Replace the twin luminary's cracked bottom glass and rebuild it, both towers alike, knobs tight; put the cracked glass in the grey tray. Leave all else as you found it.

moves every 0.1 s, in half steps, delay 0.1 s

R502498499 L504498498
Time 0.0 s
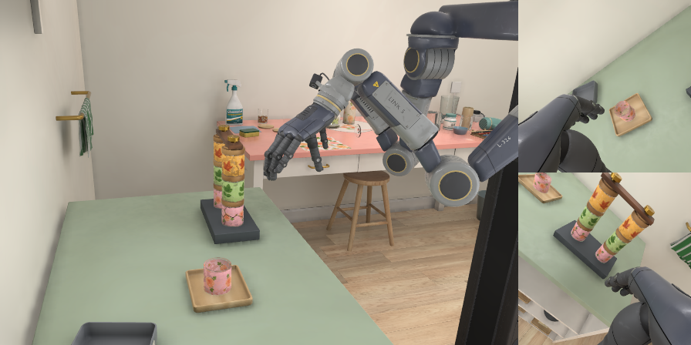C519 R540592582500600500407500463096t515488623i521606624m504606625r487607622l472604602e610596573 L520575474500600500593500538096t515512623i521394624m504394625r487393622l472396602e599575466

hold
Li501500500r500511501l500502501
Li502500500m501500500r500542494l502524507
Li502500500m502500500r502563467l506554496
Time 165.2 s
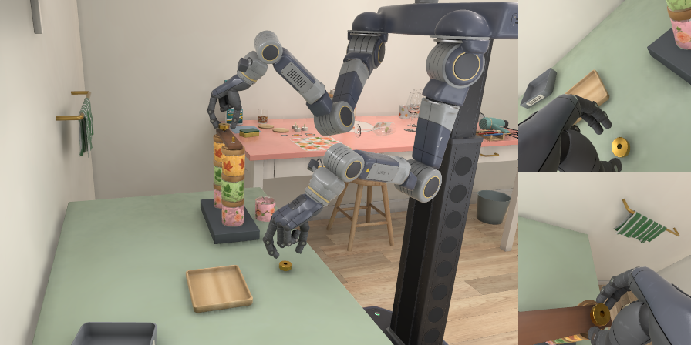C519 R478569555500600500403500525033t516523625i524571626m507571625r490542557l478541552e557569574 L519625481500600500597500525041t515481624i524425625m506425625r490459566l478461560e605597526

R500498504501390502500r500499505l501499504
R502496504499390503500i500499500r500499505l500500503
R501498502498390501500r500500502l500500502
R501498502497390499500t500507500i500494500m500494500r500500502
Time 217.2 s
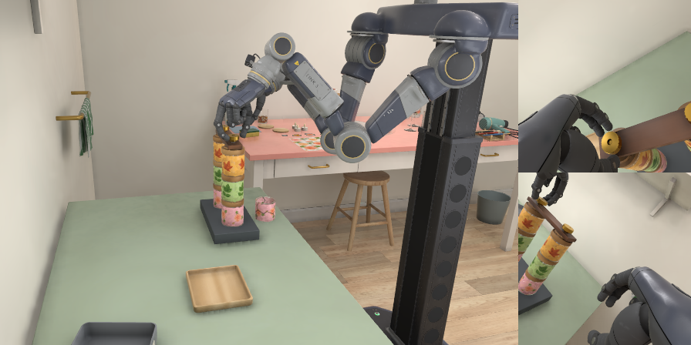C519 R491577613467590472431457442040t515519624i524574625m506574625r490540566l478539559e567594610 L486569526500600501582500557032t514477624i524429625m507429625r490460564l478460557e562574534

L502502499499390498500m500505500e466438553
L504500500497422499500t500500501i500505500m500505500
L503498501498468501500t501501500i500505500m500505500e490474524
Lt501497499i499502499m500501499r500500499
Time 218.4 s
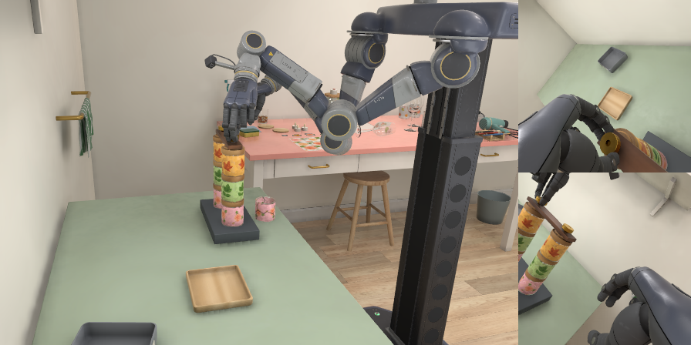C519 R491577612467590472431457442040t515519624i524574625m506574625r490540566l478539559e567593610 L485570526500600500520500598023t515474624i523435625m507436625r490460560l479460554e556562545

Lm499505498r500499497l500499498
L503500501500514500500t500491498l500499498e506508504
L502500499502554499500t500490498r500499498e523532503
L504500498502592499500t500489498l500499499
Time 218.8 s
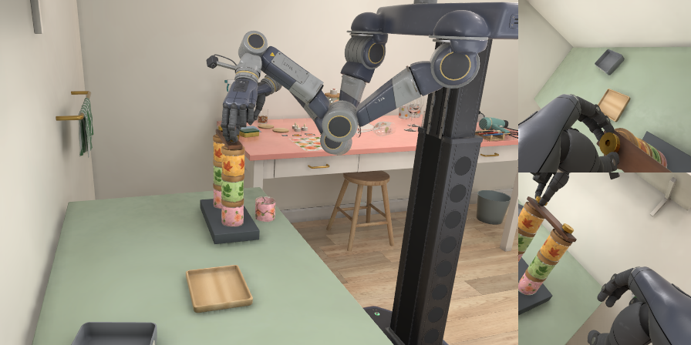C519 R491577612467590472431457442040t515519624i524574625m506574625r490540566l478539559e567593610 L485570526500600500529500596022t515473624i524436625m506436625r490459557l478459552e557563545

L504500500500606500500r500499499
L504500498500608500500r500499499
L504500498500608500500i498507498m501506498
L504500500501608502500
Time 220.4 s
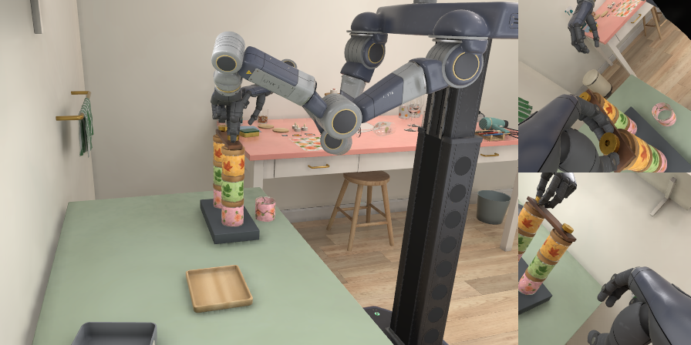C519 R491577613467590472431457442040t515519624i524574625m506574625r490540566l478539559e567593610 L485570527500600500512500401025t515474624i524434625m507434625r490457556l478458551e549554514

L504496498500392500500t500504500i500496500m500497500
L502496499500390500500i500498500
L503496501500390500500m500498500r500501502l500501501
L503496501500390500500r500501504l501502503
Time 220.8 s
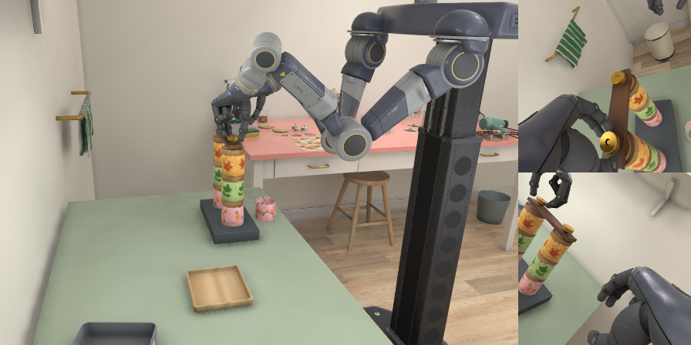C519 R491577612467590472431457442040t515519624i524574625m506574625r490540566l478539559e567593610 L486569526500600500580500440032t515478624i524430625m507430625r490457556l478458551e557569520

L503498501500392500500i500499500m500499500l500501502
L503498501500392500500r500501506l501501505
L503500501499390498500
L500500500499390498500t500495500i500504500m500506500r500501506l501501505
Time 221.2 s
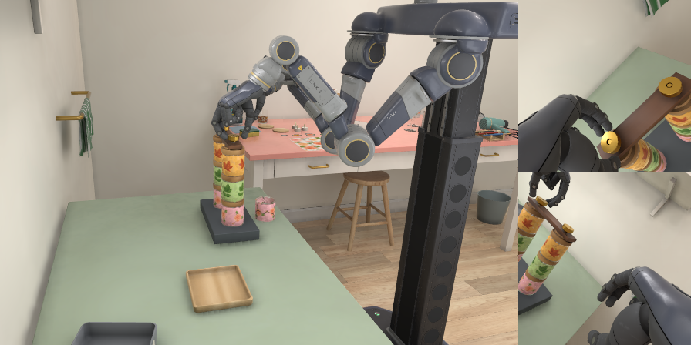C519 R491577612467590472431457442040t515519624i524574625m506574625r490540566l478539559e567593610 L486569526500600501598500519034t515478624i524429625m507429626r490459562l479460556e563575529

L500500500497390499500i500509500
L503502501497390499500t500495500i500504500m500506500
L503502501500390500500t501500500i500505500m500505500
L503502501500416500500t501496499i499501499m500502499r500500499e477450559
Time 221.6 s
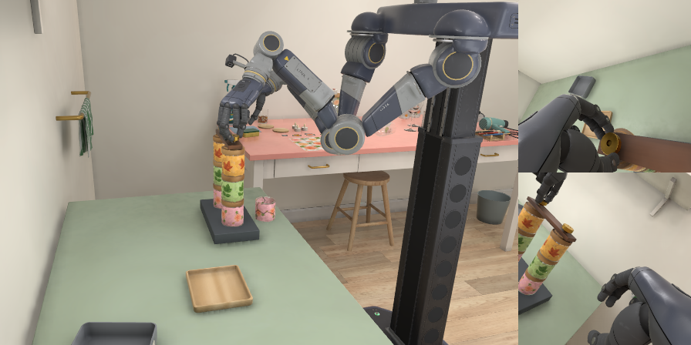C519 R491577613467590472431457442040t515519624i524574625m506574625r490540566l478539559e567593610 L485570526500600500552500585024t515474625i524434625m507435626r490460566l479461559e560570538

L503500501500500500500t501491498i499504499m500503498r500500497l500500498e509494546
L503500501499576498500t502486497i499504499m499504498e530538505
L504500498498606501500t501488497r500500497l501500497
L504500498500608500500t500490497i499506498m500506498r500500497
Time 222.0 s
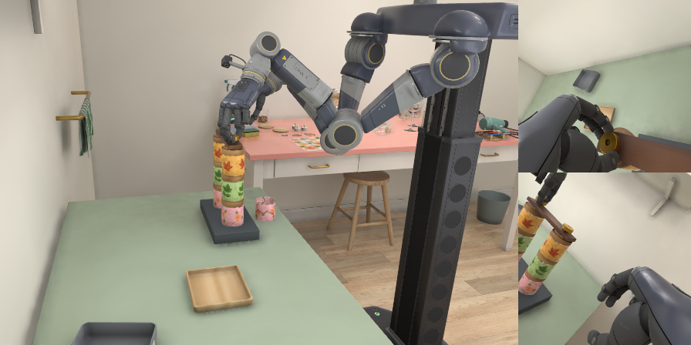C519 R491577613467590472431457442040t515519624i524574625m506574625r490540566l478539559e567594610 L485570527501600500563500578022t515472624i524434625m506436625r491460564l479461557e560568545

L503500497500608500500t500492498m500505498l501500498
L502500499501608502500t499492498i499508498m500506498r500500497l500500498
L504498498501608502500t499489497l500500498
L504498500502608499500r499500497l500500498
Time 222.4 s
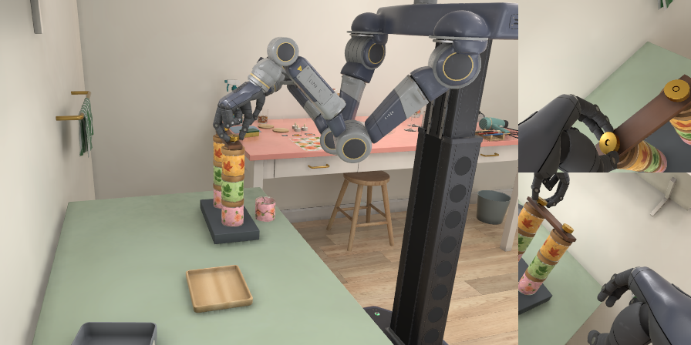C519 R491577613467590472431457442040t515519624i524574625m506574625r490540566l478539559e567594610 L485570526500600500600500508021t515472624i523435625m506436625r491460560l479461555e563575537

L504498500502608499500l500499498
L504498498500610500500r500499498
L504498498500610500500
L504498500502608499500r500499498l500499499
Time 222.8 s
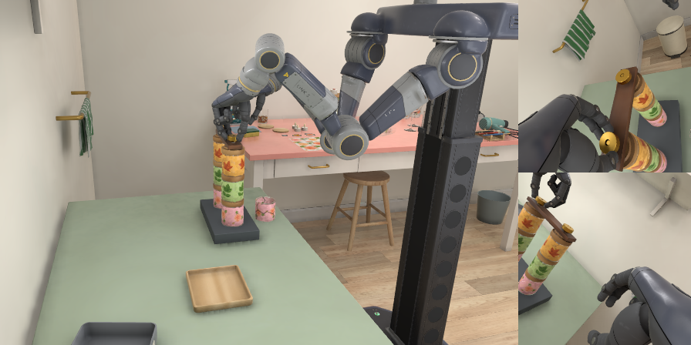C519 R491577612467590472431457442040t515519624i524574625m506574625r490540566l478539559e567594610 L485570526500600499573499432021t515472624i523435625m506436625r490459558l479460552e557570527

L504498500502604499500
L504498500502594499500t501492498i500505498m500504498e465428452
L506498498500562500500t500497500i500501500m500501500r500500501
L506498498500520500500t501500500i500499500m500499500l500501501e494480476
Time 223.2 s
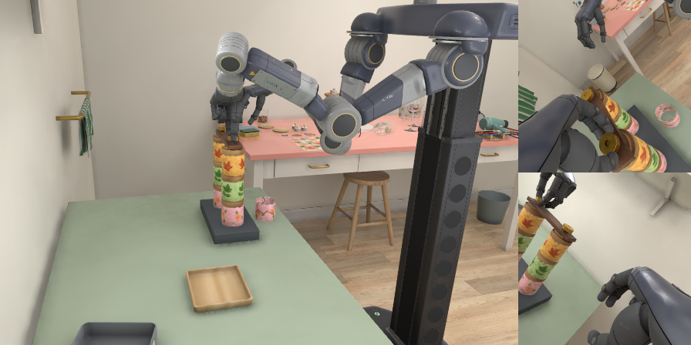C519 R491577612467590472431457442040t515519624i524574625m506574625r490540566l478539559e567594610 L485570526500600500509500400022t514472624i524435625m506436625r490459557l478459551e549556517

L506496500500464500500t500502500i500498500m500498500
L506496498500414500500t500503500i500497500m500497500
L504494498500392500500t500503500i500496500m500496500
L502494499500390500500
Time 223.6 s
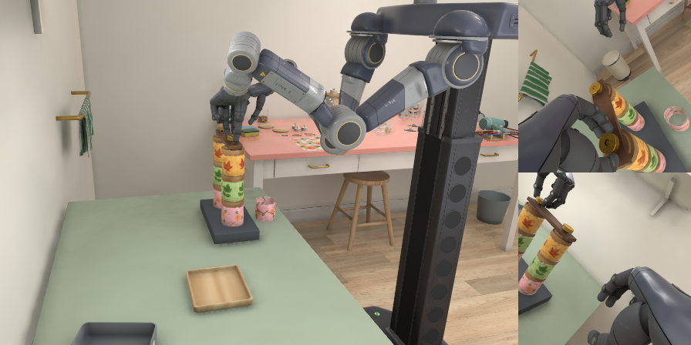C519 R491577612467590472431457442040t515519624i524574625m506574625r490540566l478539559e567594610 L486570526500600500545500411028t514475624i524432625m506432626r490459558l478460552e552561516

L503498501500390500500m500499499
L503500501500390500500i500499500m500498500r500500502l501500502
L503498501500390500500t501501500l501502503
L503498501500390500500r500499504l501501505
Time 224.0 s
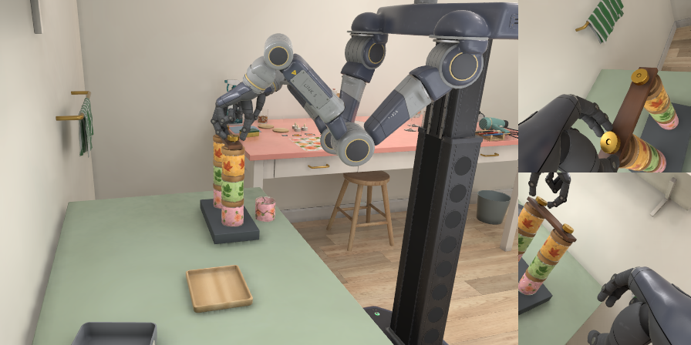C519 R491577612467590472431457442040t515519624i524574625m506574625r490540566l478539559e567594610 L486569526500600501596500474032t514477624i524429625m506429625r490459559l479460553e561573524

L503498501497392499500r500500504
L500500500497392499500l500500503
L500502500499390498500r500500502
L501502502499390498500t500496500i500504500m500505500r500501503l500500502
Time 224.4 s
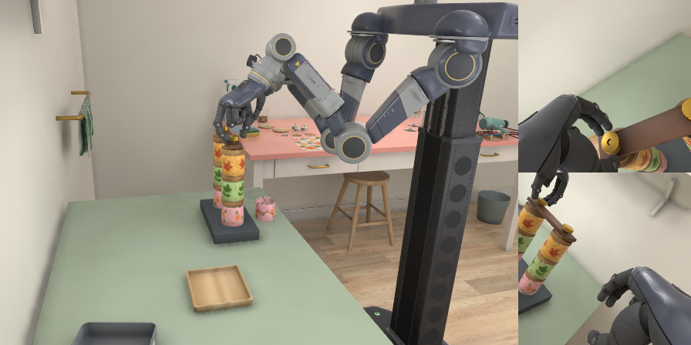C519 R491577613467590472431457442040t515519624i524574625m506574625r490540566l478539559e567593610 L486569526500600501585500553033t515477624i524429625m506429626r490459563l479461558e562574533

L503502501499390498500i500505500
L502502499498396501500t500496500i500505500m500506499e469440556
L502500499498436501500t500501500i500505500m500506500
Lt501499500i500501500m500501500
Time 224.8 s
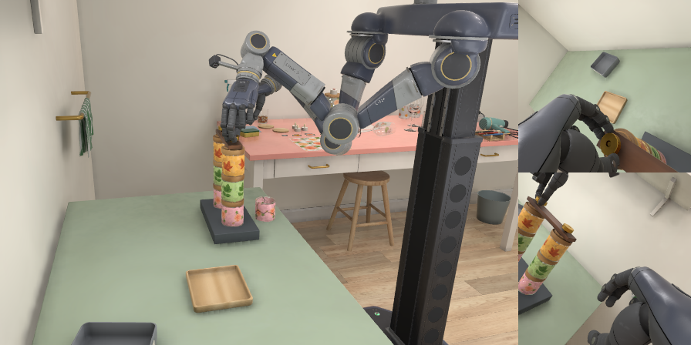C519 R491577613467590472431457442040t515519624i524574625m506574625r490540566l478539559e567594610 L485570526499600500523500597025t515475624i524434625m506434625r491460566l479461560e557564543

L506500498500496500500t501495499i499502499m500502499r500500499l500500499
Lt501489498i499504499m500504498r500500497l501500497
Lt501488497i499506498m500505497
L502498499500508500500m500504498r500500497l501500497e502500506
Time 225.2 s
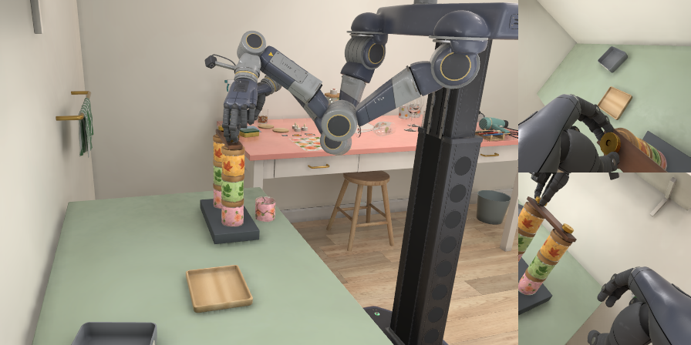C519 R491577613467590472431457442040t515519624i524574625m506574625r490540566l478539559e567594610 L486570526499600500519500598022t515473624i524434625m506436625r491460564l479461558e556563545

L502500499500546500500t500489497i499508498m500505498r500500497l501500497e521524509
L502498499500588500500m500505499
L504498498500606500500r499500497l500500498
L504500498500608500500
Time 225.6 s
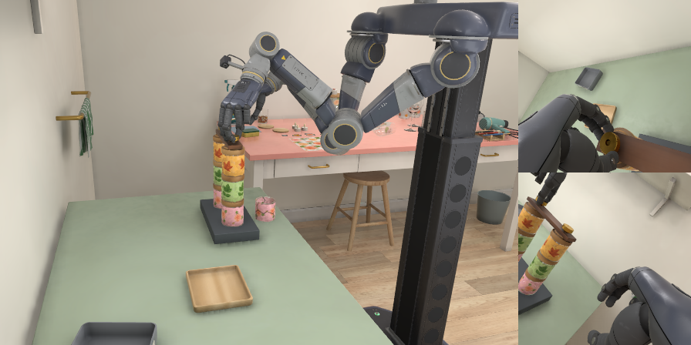C519 R491577613467590472431457442040t515519624i524574625m506574625r490540566l478539559e567593610 L485570526500600500560500580022t515472624i524434625m506436625r491460561l480461555e560568545

L504500498500608500500r500499497l500499498
L504498498500608500500
L504498500500608500500
L504498500502608499500r499499499l500499499
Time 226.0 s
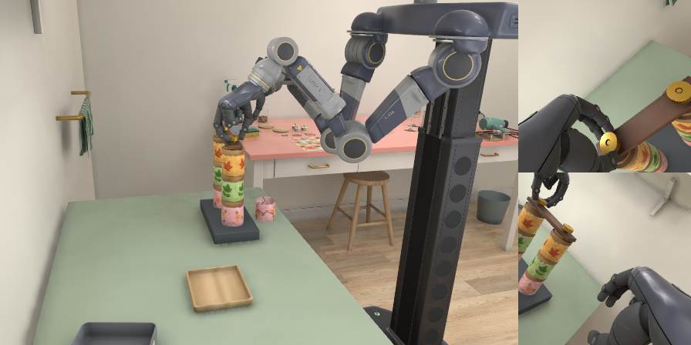C519 R491577613467590472431457442040t515519624i524574625m506574625r490540566l478539559e567593610 L485570526500600499599500511021t515472624i524434625m506436625r491459558l479460552e564575537

L504498500502608499500
L504498500502608499500
L504498500502610499500m500506498r500499499l500499499
L506498500502610499500
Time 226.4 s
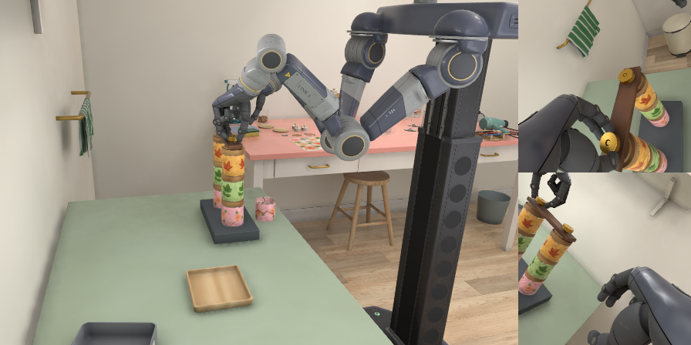C519 R491577612467590472431457442040t515519624i524574625m506574625r490540566l478539559e567593610 L485570526500600499576500435021t515472624i524434625m506436625r490459557l479459552e558570527

L506498500502604499500
L506498500499598498500t501491498i499507498m500505498r500499499
L506498498499570498500t500496499i500503499m500502499e473440461
L506498498502532499500t500501500i500499500m500499500r500501500
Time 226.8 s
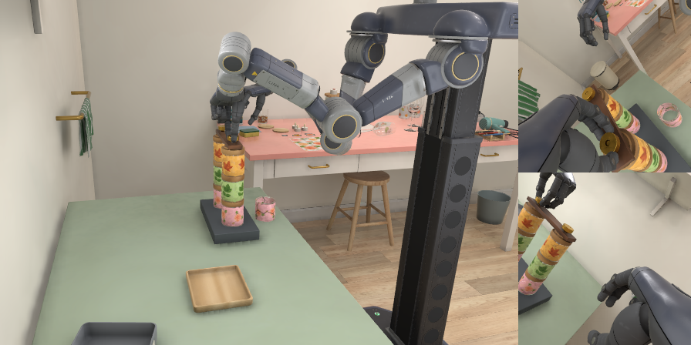C519 R491577613467590472431457442040t515519624i524574625m506574625r490540566l478539559e567593610 L485570527500600499512500401022t515473624i524435625m506436625r490458556l478458551e550556518

L507496497502476499500t500501500i500498500m500498500r500501501e510520492
L506496498499422498500t500503500i500497500m500497500
L506494498499396498500t500504500i500496500m500496500
L504494500500390500500t500502500
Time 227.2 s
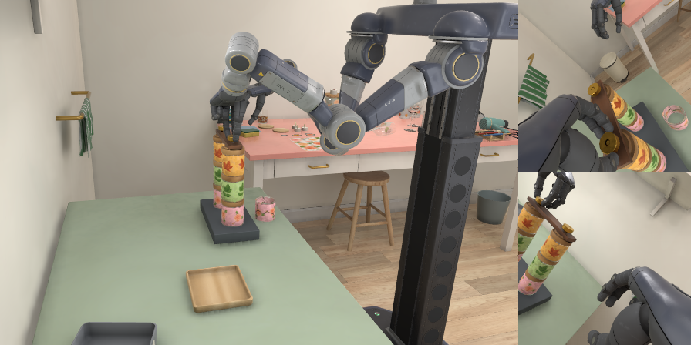C519 R491577612467590472431457442040t515519624i524574625m506574625r490540566l478539559e567594610 L485570526500600500541500409027t514475624i524432625m506433625r490459557l478458551e552560516

L503496501500390500500
L503498501500390500500
L501498502500390500500i500499500m500498500r500500502l500501501
L501498502500392500500t501501500r500501504l500501504e519516546
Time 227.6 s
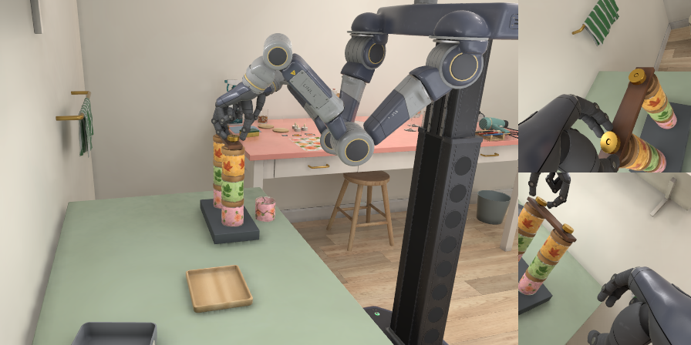C519 R491577613467590472431457442040t515519624i524574625m506574625r490540566l478539559e567594610 L486569526500600500592500460031t514476624i524429625m506430625r490459557l478458551e560573524

L502498499500392500500r500501503l500501503
L503498501497390499500t501498501i499503500m501503500r500501508l501502507
L503502501499390498500t500496501i499505500m501505500
L500502500499390498500t500496500i500505500m500505500
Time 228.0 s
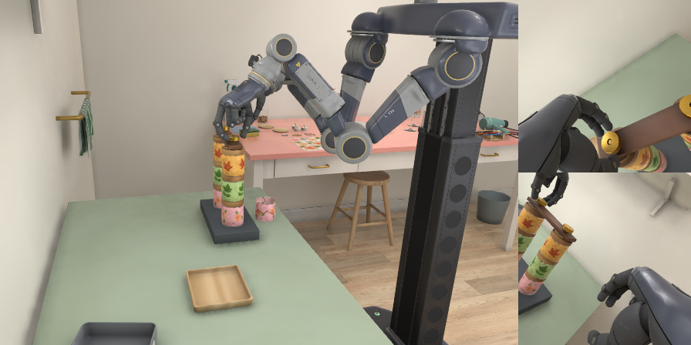C519 R491577613467590472431457442040t515519624i524574625m506574625r490540566l478539559e567593610 L486569526500600501587500550030t515476624i524430625m506430625r490460564l479461557e563575533

L500502500499390498500t500494500i500505500m500505500
L502502499497396499500t500499500i500501500m500503500e467442551
L503500501498464501500t501494499i500502499m500501499r500500499e497476549
L503500501500552500500t502489497i499503499m500502498r500500497l500499498
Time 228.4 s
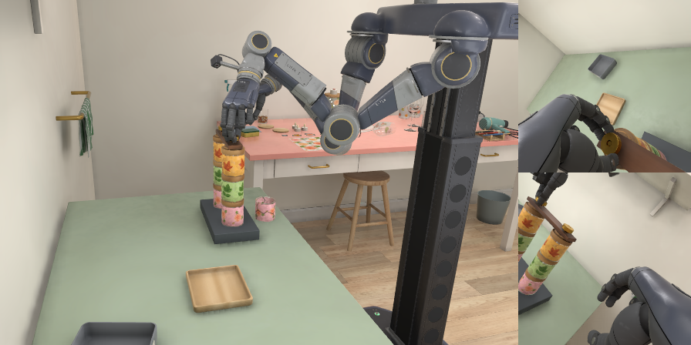C519 R491577613467590472431457442040t515519624i524574625m506574625r490540566l478539559e567594610 L485570526500600500530500595024t513474625i524434626m506435625r490460566l479461559e557565543

L503500497500596500500t502486496i499506498m500505497l501500497
L503500497500608500500t501488497r500500497l501500497
L503500497500608500500i499507498m500506498r500500497l501500497
L502498499500608500500r500500497
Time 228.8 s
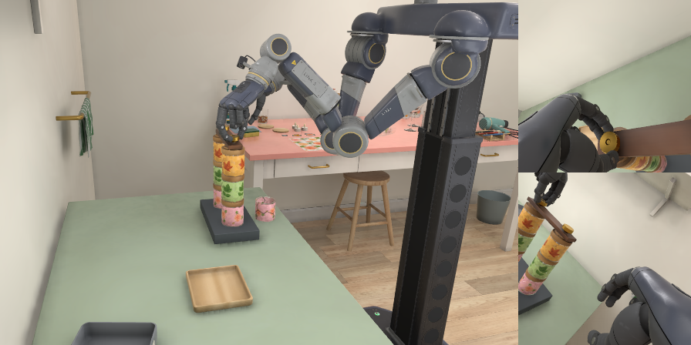C519 R491577613467590472431457442040t515519624i524574625m506574625r490540566l478539559e567594610 L486570526500600500585500553021t515471624i524434625m507435624r490460563l479461556e563573541

L502498499500608500500t499488497r500500497l500500498
L502498499503608501500r500500497l500500498
L504498500503608501500
L504498500500610500500r500499498l500499498
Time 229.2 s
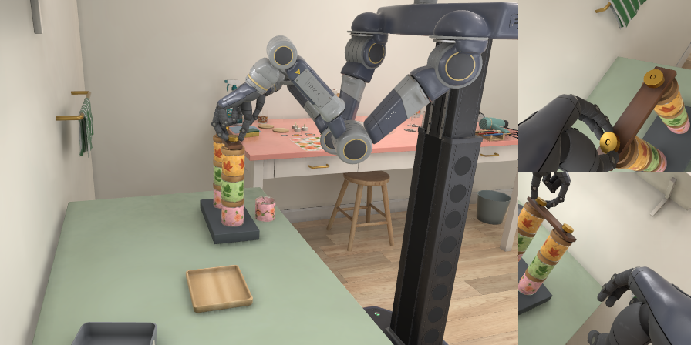C519 R491577612467590472431457442040t515519624i524574625m506574625r490540566l478539559e567594610 L485570526500600500597500475021t515471624i523434625m507436624r491460559l479461553e562574533

L504498500500610500500
L504498500502608499500
L504498500502604499500t500489497r499499499l500499499
L504498500500602500500
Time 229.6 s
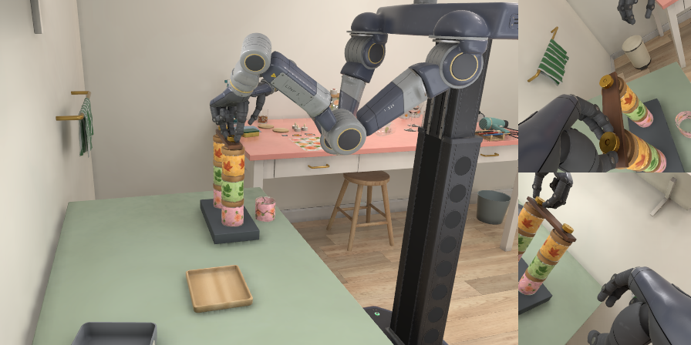C519 R491577612467590472431457442040t515519624i524574625m506574625r490540566l478539559e567594610 L485570526500600500548500412021t514471624i523434625m506435625r491459558l479460552e554565522

L504498500500578500500t500495499i500503500m500503500e470436460
L506498500502540499500t501500500i500499500m500499500r501501501l500501501
L506496500500486500500t500501500i500498500m500498500e507512491
L504496500498430501500t500502500i500497500m500497500
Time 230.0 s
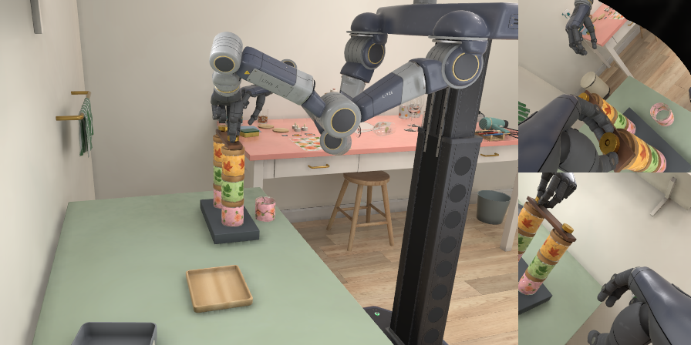C519 R491577613467590472431457442040t515519624i524574625m506574625r490540566l478539559e567594610 L485570526501600500505500400024t514473625i524434625m506434625r490459558l478460552e548553515

L504496498500398500500t501503500i500496500m500497500
L504494498500390500500t501503500m500497500
L503496501500390500500i500499500m500498499
L501498502500390500500
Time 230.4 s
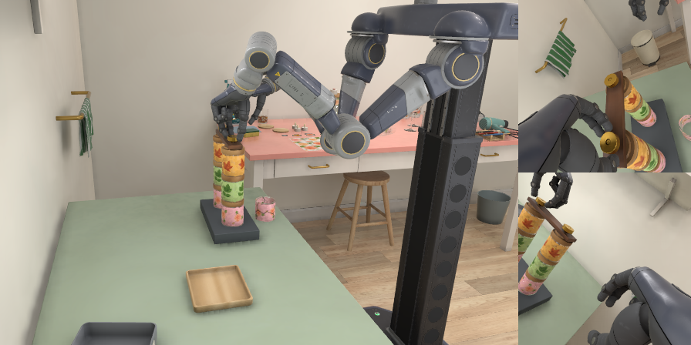C519 R491577612467590472431457442040t515519624i524574625m506574625r490540566l478539559e567594610 L486569526500600500572499430031t514476624i524430625m507430625r491460558l478460552e556567519

L503500501500390500500t500501500r500500502l500500502e530534546
L502498499500390500500i500499500m500500501r499499505l500500503
L502498499498390501500t501501500m500500501
L503500501498390501500r499500504l501502503
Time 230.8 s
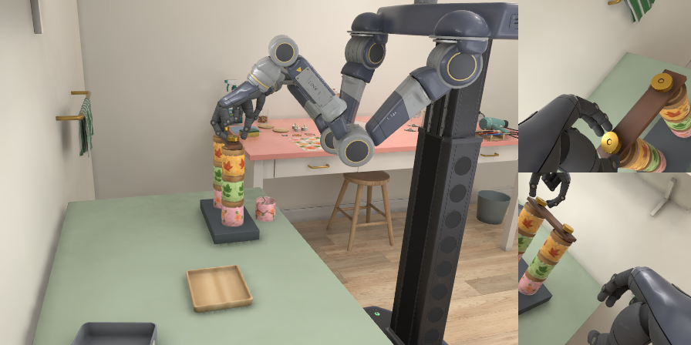C519 R491577613467590472431457442040t515519624i524574625m506574625r490540566l478539559e567594610 L486569526500600501600500507032t514477624i524429625m507429625r490459561l478460555e562575528

L501500502499390498500r500501503l501501503
L500502500499390498500t500499500m500501500r500501503l500500504
L502504499499390498500t500495500i500505500m500505500r500500502
L502502499499390498500e466440549
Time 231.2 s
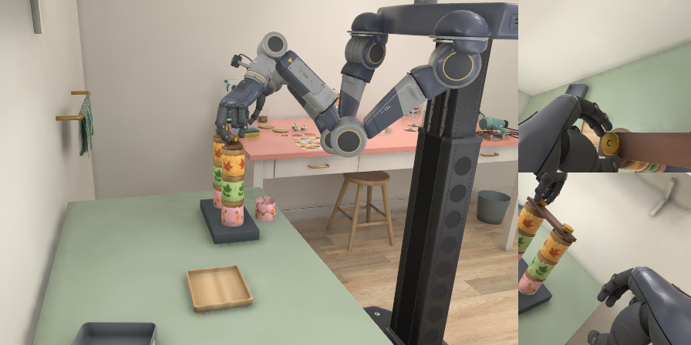C519 R491577613467590472431457442040t515519624i524574625m506574625r490540566l478539559e567594610 L485570526500600501562500578032t515477624i524429625m507430625r490460566l479461559e561572537

L503500501498420501500t500495500i500505500m500505500
L503500503498464501500t501500500i500505500m500505500e490474522
L504500498t500498500i500501500m500501500
Lt501493498i499502499m500502498r500500499l501500499
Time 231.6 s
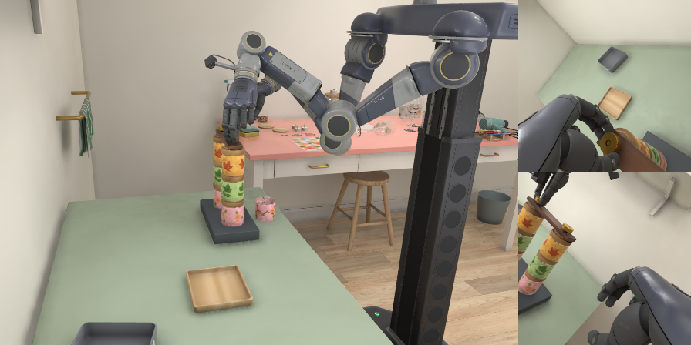C519 R491577613467590472431457442040t515519624i524574625m506574625r490540566l478539559e567594610 L485570526500600500519500598024t515474625i524434626m507435626r490460566l478461560e556563545

Lt501488497i499504499m499504498r500500497l501500497
Li499505498
L502498499500512500500i499506499m500505499r500500497l501500497e504504505
L501498497500550500500t500492498m500504499r500500497l501500498e522528506
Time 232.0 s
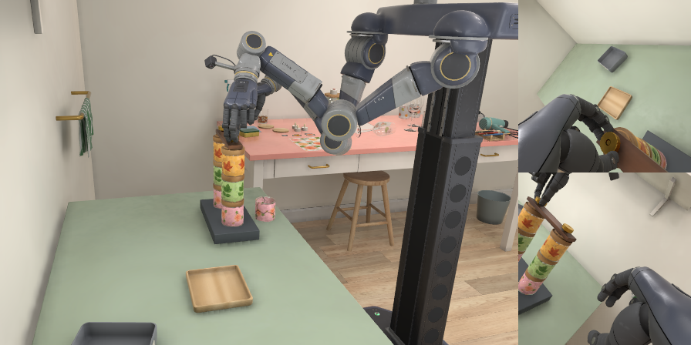C519 R491577613467590472431457442040t515519624i524574625m506574625r490540566l478539559e567594610 L485570527500600500520500598022t515472624i523434625m506436625r490460563l479461557e556562545

L504498498500588500500i500505499r500500497l501500498
L504498498500604500500m500503499r500500497l500500498
L504500498500606500500r500500497l500500498
L504500498500606500500t500490498i499506499l500500498
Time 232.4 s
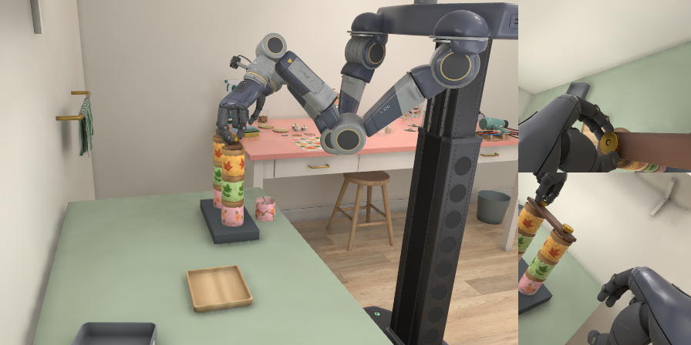C519 R491577613467590472431457442040t515519624i524574625m506574625r490540566l478539559e567594610 L485570526500600500575500566022t515472624i524434625m506436625r490460560l479461554e562571543

L504498498500606500500t500489497i499507498m500504498r500499498l500499498
L504498500502606499500t501488497m500505498r500499498
L504498500502606499500i499508498l500499499
L504498500502606499500r500499499l500499499
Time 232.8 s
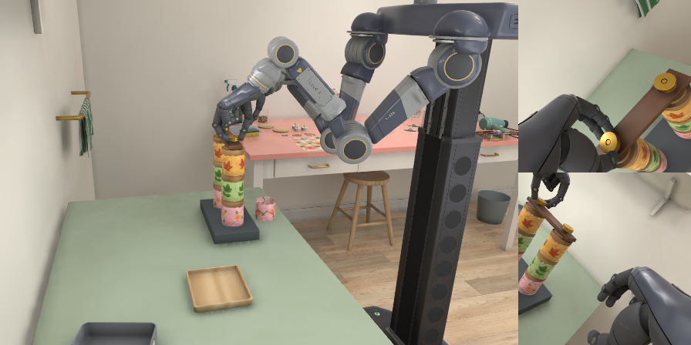C519 R491577613467590472431457442040t515519624i524574625m506574625r490540566l478539559e567594610 L485570526500600499600500492021t515471624i524434625m506436625r490459557l479460552e563575535

L504498500502608499500
L504498500502608499500
L504498500502598499500t500492498i499506498m500504499
L506498500502564499500t500498500i500501500m500501500
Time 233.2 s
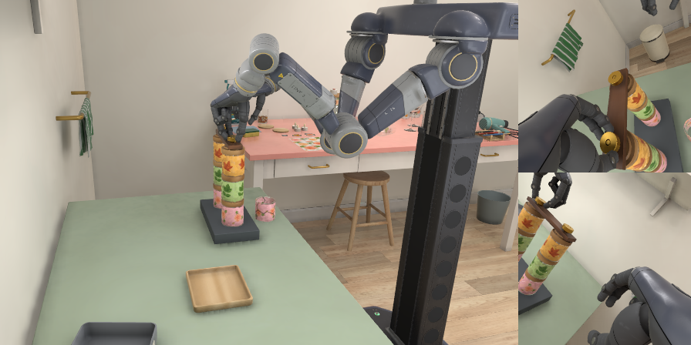C519 R491577612467590472431457442040t515519624i524574625m506574625r490540566l478539559e567594610 L485570526500600500563500423021t515471624i524434626m506436625r490459557l478459551e556568525

L506498500502520499500t500501500i500499500m500499500
L506496500500460500500t500502500i500498500m500498500
L506496500499412498500t500503500i500497500m500497500
L504494500499392498500t500504500i500496500m500496500
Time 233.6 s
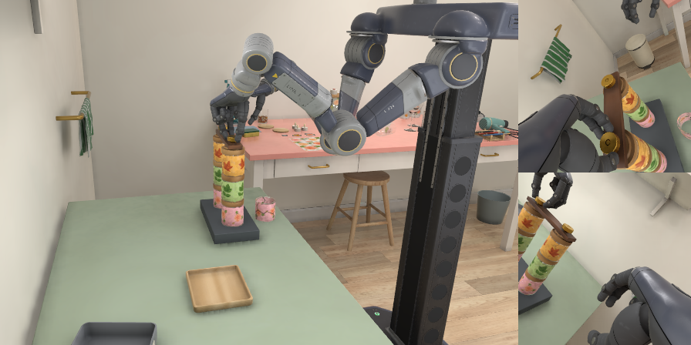C519 R491577612467590472431457442040t515519624i524574625m506574625r490540566l478539559e567594610 L485570526500600500566500425026t514473624i524432626m506433625r490459557l478459551e554566523

L503494501500390500500m500497499
L500498500500390500500
L500500500500390500500m500499500r500500501l500501501e520512548
L502502499497390499500r500501504l500501504
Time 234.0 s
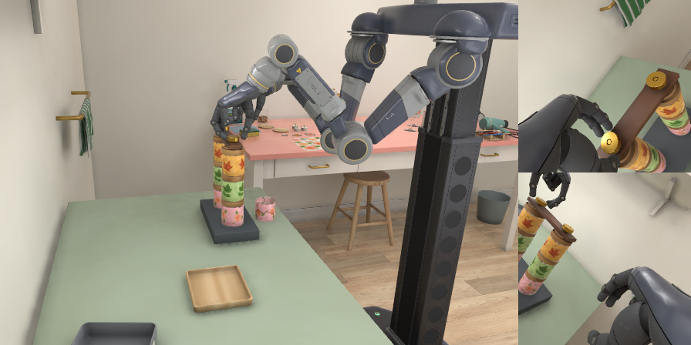C519 R491577613467590472431457442040t515519624i524574625m506574625r490540566l478539559e567594610 L486569526500600501600500499032t514477624i524428626m506430625r491459557l478459551e562574532

L503502501497390499500t501495500i499506500m500504501r500501509l501502508
L503502501498390501500
L502502499500400500500i500506500m500505500
L502500499499440498500t500499500i500506499m500506499
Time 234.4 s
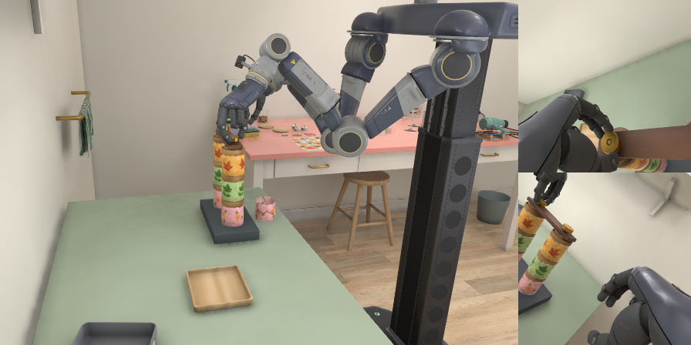C519 R491577613467590472431457442040t515519624i524574625m506574625r490540566l478539559e567593610 L486570526499600501568500573025t515473624i524433626m506433626r491460565l479461559e563572541

Lt501495499i500503499m500502499
L502500499t502490497i499504498m500503498r499500497l500500498
L504500498500500500500i499503499
Lm500502499r500500497l501500497
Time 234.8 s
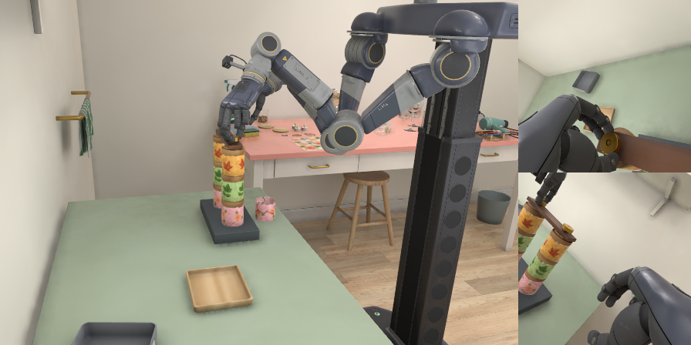C519 R491577613467590472431457442040t515519624i524574625m506574625r490540566l478539559e567593610 L486570526500600500555500583023t514473624i524435625m506435625r490460564l479461558e560569544

L502498499500510500500t502492498i499504499r500500497
L502500499500548500500l501499497
L501500497500586500500r500500497
L503500497500602500500
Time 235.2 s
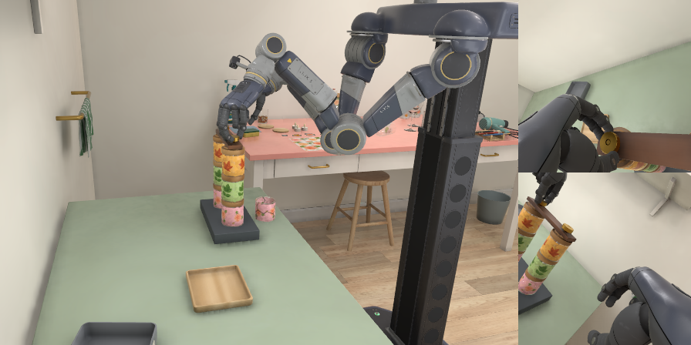C519 R491577613467590472431457442040t515519624i524574625m506574625r490540566l478539559e567593610 L486570527500600500574500568022t516472624i523434625m506435625r490460561l479460555e562571542

L504500498501604502500t500493499r500499497l500500498
L502500499503604501500t499492499i500505499l500500498
L503500501500604500500i500506499r500499498
L503500503500604500500t499491498m500502500r500499498l500499499
